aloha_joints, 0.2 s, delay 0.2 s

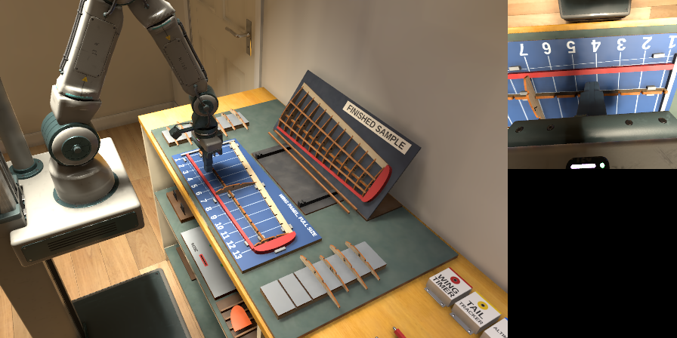R joints -5 22 -9 137 9 22 -15, 396 -22 55, 0 0 -100, -4 100 0, 0. Torso joints 539. Base. Camera 66 -926 801, 37 69 -62, 89 -46 2
[-0.082, 0.376, -0.163, 2.394, 0.153, 0.380, -0.255, 0.00, 0.539, 0.000, 0.000, 0.000]

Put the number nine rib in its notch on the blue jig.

[-0.062, 0.417, -0.142, 2.402, 0.170, 0.330, -0.273, 0.00, 0.539, 0.000, 0.000, 0.000]
